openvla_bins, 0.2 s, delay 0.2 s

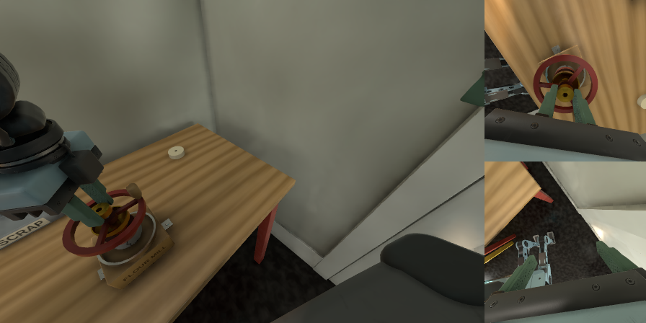R 319 -90 192, 0 73 68, 93 -24 26, 110. L -244 82 274, 0 74 68, -17 -67 73, 29. Base. Camera 409, 0 -73 -68

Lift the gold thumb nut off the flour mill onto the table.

128 128 128 128 128 128 255 118 116 128 128 136 135 47 128 128 128
